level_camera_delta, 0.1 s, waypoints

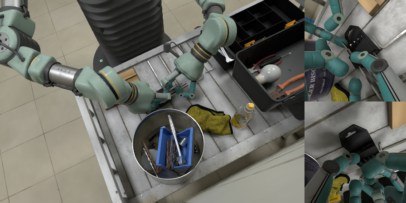R -62 610 288, 36 90 24, 42 -38 82, 9, tips 0 0 147, 17 9 108, -16 10 108. L -23 607 321, -66 62 -43, -27 34 90, 10, tips 0 0 146, 16 -10 108, -16 -9 108. Base. Camera 643, -11 90 43, 99 12 0

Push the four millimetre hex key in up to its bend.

R510501507498500501501t500501500i500500500m500500501 L499512502502500499514t500522508i500499500m500500500 B500500500
